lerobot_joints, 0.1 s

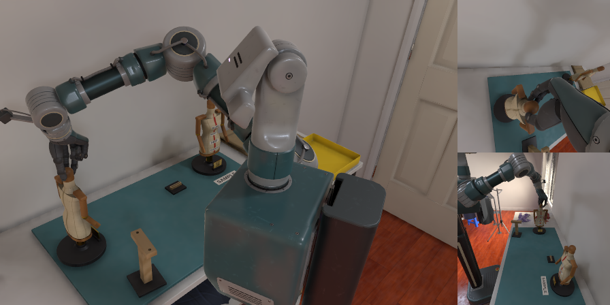R joints 121 14 -125 82 103 -84 121, 597 -51 286, -9 18 -98, 43 -88 -20, 24, tips 15 27 124, 24 65 126, 6 66 125, -10 42 56, -22 42 51. Torso joints 727. Base. Camera -102 528 891, 34 -77 -54, -90 -43 5
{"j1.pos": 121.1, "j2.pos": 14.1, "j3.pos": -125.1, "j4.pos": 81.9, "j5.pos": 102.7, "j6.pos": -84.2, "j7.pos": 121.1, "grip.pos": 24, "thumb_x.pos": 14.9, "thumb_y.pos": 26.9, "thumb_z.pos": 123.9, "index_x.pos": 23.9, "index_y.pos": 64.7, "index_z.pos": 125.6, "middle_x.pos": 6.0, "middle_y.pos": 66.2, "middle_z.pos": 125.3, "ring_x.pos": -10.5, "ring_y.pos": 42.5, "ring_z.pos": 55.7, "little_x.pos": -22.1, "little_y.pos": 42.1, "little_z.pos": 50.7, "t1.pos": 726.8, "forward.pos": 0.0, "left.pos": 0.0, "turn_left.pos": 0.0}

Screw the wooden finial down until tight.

{"j1.pos": 116.1, "j2.pos": 10.8, "j3.pos": -121.5, "j4.pos": 71.7, "j5.pos": 108.6, "j6.pos": -96.5, "j7.pos": 143.8, "grip.pos": 9, "thumb_x.pos": 16.2, "thumb_y.pos": 39.0, "thumb_z.pos": 121.3, "index_x.pos": 23.4, "index_y.pos": 59.0, "index_z.pos": 123.5, "middle_x.pos": 5.9, "middle_y.pos": 60.6, "middle_z.pos": 123.4, "ring_x.pos": -10.7, "ring_y.pos": 42.7, "ring_z.pos": 55.5, "little_x.pos": -21.7, "little_y.pos": 42.1, "little_z.pos": 50.6, "t1.pos": 728.3, "forward.pos": -0.2, "left.pos": 0.1, "turn_left.pos": 0.0}
